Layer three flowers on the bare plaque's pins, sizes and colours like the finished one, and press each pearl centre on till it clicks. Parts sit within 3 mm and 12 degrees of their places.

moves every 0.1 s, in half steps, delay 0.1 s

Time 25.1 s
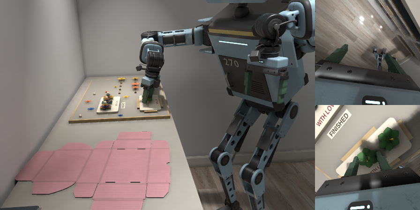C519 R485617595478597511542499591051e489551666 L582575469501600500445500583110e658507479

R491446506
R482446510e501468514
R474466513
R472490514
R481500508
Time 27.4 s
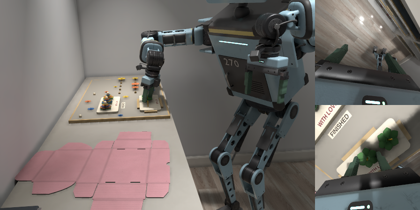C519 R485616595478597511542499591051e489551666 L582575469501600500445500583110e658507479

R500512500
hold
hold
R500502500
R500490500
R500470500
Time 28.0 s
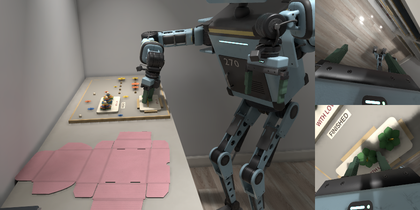C519 R485617595478597510542500591051e489551666 L582575469501600500445500583110e658507479

R498452500
R491446506
R482446510
R474466513e501478516
R472490512e502486512
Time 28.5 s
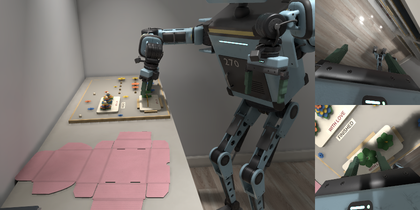C519 R483606596478597511542499591051e489546668 L582575469501600500445500583110e658507479

R481500508
hold
hold
R500500500
hold
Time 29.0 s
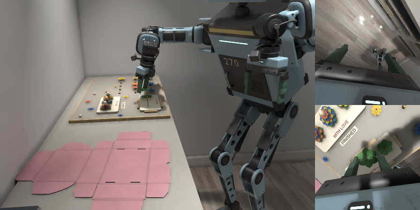C519 R479604598478597511542499591051e490545670 L582575469501600500445500583110e658507479

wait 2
R515506493
R528514488
R528518486
R520518490
R513518495
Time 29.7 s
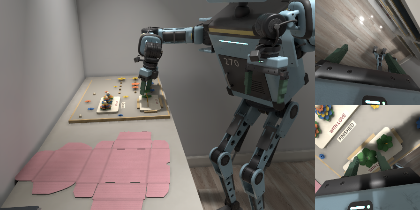C519 R483607596478597511542499591051e489546667 L582575469501600500445500583110e658507479

R504516499
R500518500
R500520500
R500530500
R500538500
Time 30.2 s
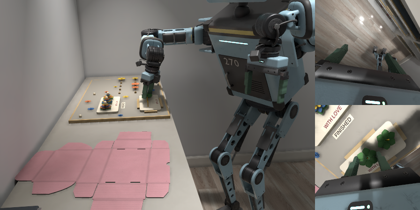C519 R485611596478597511542499591051e489548666 L582575469501600500445500583110e658507479

R500532500
R500522500
hold
hold
hold
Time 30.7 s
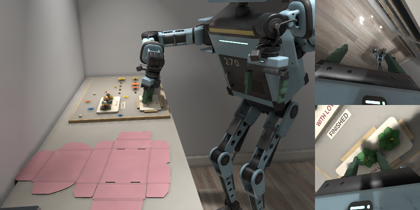C519 R485617595477597510542500591051e490551666 L583575469501600500445500583110e658507479

R500506500502500498510
R498500500502500498508
hold
hold
R500500500
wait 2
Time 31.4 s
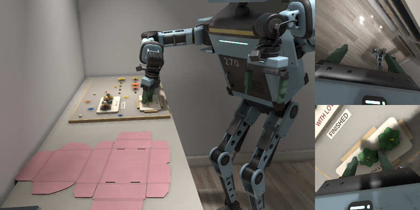C519 R485617595478597511542499591059e490551666 L582575469501600500445500583110e658507479

hold
R500478500
R501456504500500500504
R499446527
R499452557500500498500
R498470582
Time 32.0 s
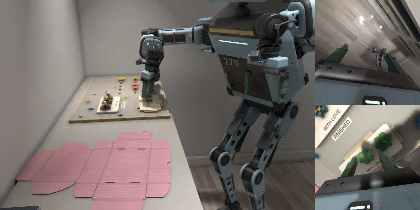C519 R484608599479597511542499591063e490548669 L582575469501600500445500583110e658507479

R499494598499500496500
R498504602497500495500
R498506604497500495500
R500506604497500495500
R500504602499500494500
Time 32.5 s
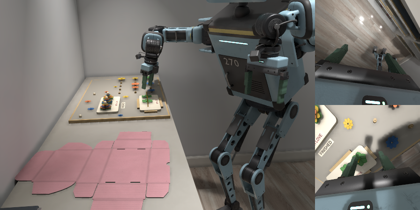C519 R484607626483598508542500591063e499546696 L582575469501600500445500583110e658507479

R498504602499502494500
R498504604497502495500
R500504604496500493500
R500504602498500492500
R498504602499500494500e581500557
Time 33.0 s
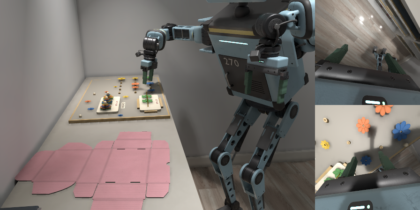C519 R484608655489599505542500591063e519545721 L582575469501600500445500583110e658507479

R498506602497500495500e582504553
R500504602497500495500e580504545
R500502602497500495500
R498506602496500493500
R498506602
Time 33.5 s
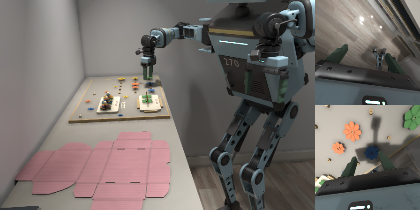C519 R483609680493600503542500591063e541545734 L582574469501600500445500583110e658507479

R498504604499500496500e552498516
R500502602499502494500e543504512
R499504598e534504508
R497504590499500496500e530500506
R498502570e519500504
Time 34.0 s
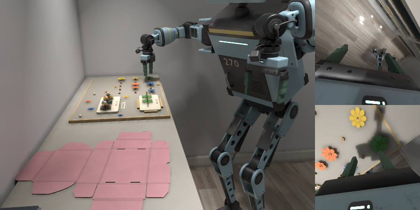C519 R483611710499600501543500590063e554545738 L582575469501600500445500583110e658507479

R499500547
R501502524500500500500
hold
hold
hold
hold
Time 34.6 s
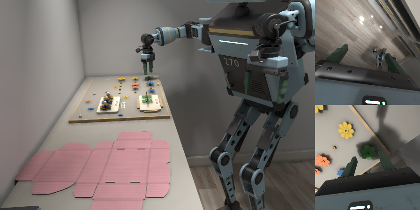C519 R483611719500600500542500591063e557545739 L582575469501600500445500583110e658507479

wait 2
R500512502
R503526504
R503530504
R500528502
R500520500
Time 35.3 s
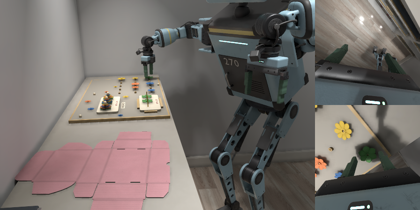C519 R483615720500600500542500591063e557545739 L582575469501600500445500583110e658507479

R500512500
R500506500
hold
hold
R500500500500500500485
hold
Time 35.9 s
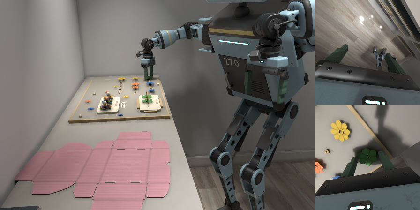C519 R483618720500600500542500591063e556545739 L582575469501600500445500583110e658507479

hold
hold
R500500500500500500495
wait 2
R500484500
R499466494e506502501
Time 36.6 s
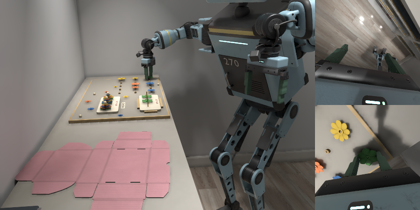C519 R483618720500600500542500591051e556545739 L582575469501600500445500583110e658507479

R501450473e502500500
R500442447e494500499
R499454421e475498495
R497476403e462500491
R497492394e451502487
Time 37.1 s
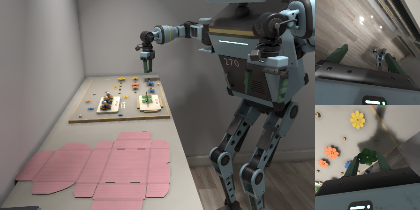C519 R483606706499600500543500590051e555544738 L582575469501600500445500583110e658507479

R497496393e439502481
R497500393e434498476
R497502393e429500471
R499502392
R497498393
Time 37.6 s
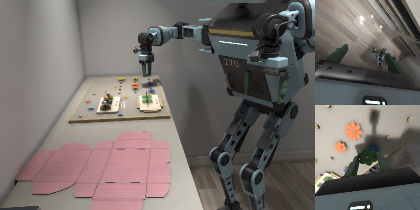C519 R482605680500600501543500590051e538545733 L582575469501600500445500583110e658507479

R497500393
R497500393
R497500393
R497500393
R497500393e426498425
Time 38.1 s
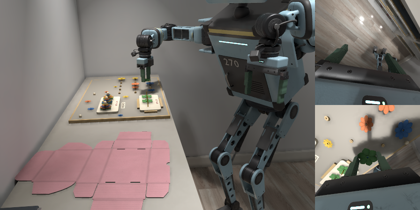C519 R482605647500600500543500591051e517545719 L582575469501600500445500583110e658507479

R497500394
R497500393
R499502392500500498500
R497500393
R497500393
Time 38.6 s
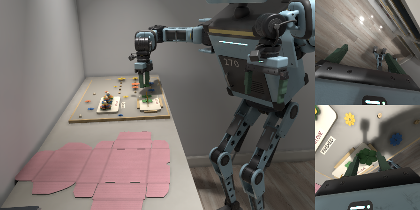C519 R481605618500600500543499590051e499546696 L582575469501600500445500583110e658507479

R497500393e464496401
R497500394
R498498398
R497500405
R498500427
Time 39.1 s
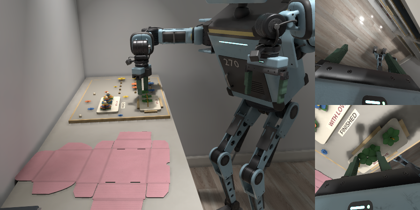C519 R481605592500600501543499590051e489546669 L582575469501600500445500583110e658507479

R500500451
R499500476
hold
R500500500
hold
hold
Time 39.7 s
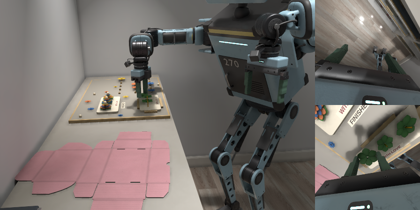C519 R480605580500600500543500590051e489546657 L582575469501600500445500583110e658507479

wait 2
R515504493
R528506486
R529510484
R522512489
R511514494
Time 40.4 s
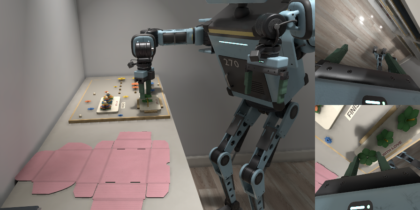C519 R485606577500600500543500590051e489547655 L582575469501600500445500583110e658507479

R504516497
R500518500
R500520500
R500530500
R500536500
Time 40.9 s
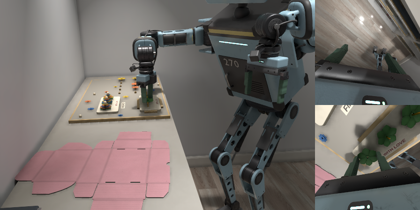C519 R486611577500600500543500590051e489549654 L582575469501600500445500583110e658507479

R498530500
R500520500
R500512500
hold
hold
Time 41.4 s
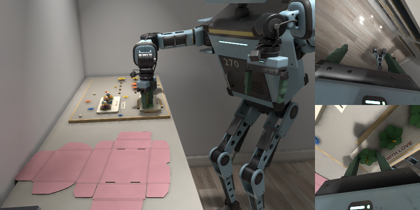C519 R487617577500600500542500591051e489553654 L582575469501600500445500583110e658507479

hold
R500500500500500500510
R500498500500500500508
hold
hold
hold
